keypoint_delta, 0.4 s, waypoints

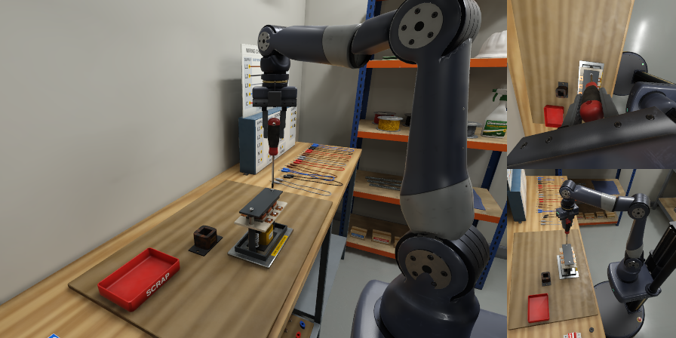R 53 167 704, 0 100 0, 100 0 -6, 31. Base. Camera 489, 0 36 93, 100 1 0

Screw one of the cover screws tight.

R500509500533500506467500493 B500500500
